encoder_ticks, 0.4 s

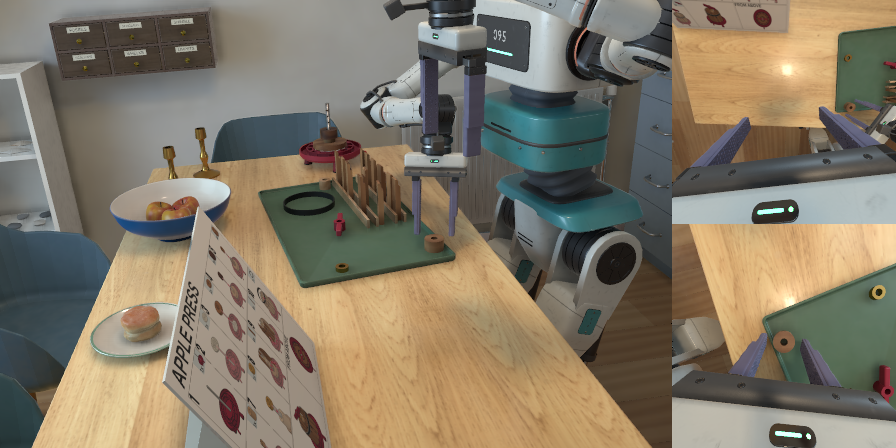R joints 52 19 -82 121 -131 93 37, 303 18 54, 11 18 -98, 84 -54 0, 63. L joints 117 60 -90 101 108 -109 44, 420 320 356, 0 0 -100, 0 -100 0, 128. Torso joints 377. Base. Camera 863 1198 640, -25 -88 -40, -95 30 -6
2642,2263,1113,3428,555,3111,2473,63,3375,2732,1020,3194,3277,802,2546,128,377,0,0,2048

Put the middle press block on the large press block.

2622,2267,1090,3401,525,3076,2460,63,3375,2732,1020,3194,3277,802,2546,128,377,0,0,2048
